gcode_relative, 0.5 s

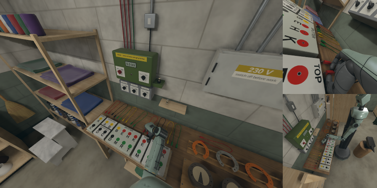R 237 -527 -1, 7 -8 -99, 80 -60 10, 11, tips 22 35 128, 24 78 131, 8 53 90, -14 48 80. Base. Head -62 38. Camera 70 -76 839, 37 -70 -62, -88 -47 0

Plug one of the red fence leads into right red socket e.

G91 G1 X0.0 Y0.0 Z0.0 A0.0 B0.0 C0.0 S2.8
M100 (thumb) -0.1 4.3 -0.8
M100 (index) 0.0 -8.2 -1.9
M100 (ring) 0.0 0.0 -1.1
